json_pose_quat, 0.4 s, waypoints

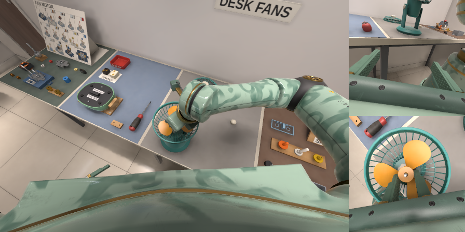R 326 -28 196, 26 19 -95, 61 -79 1, 30. L 162 256 10, 54 -84 -7, -84 -54 -4, 110. Base. Camera 110 -4 624, 49 -3 -87, -6 -100 0
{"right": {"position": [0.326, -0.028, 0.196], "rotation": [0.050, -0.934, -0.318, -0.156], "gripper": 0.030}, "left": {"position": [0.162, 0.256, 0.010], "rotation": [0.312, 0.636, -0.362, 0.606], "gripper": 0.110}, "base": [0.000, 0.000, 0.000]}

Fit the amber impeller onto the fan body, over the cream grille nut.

{"right": {"position": [0.327, -0.028, 0.195], "rotation": [0.049, -0.934, -0.318, -0.156], "gripper": 0.044}}
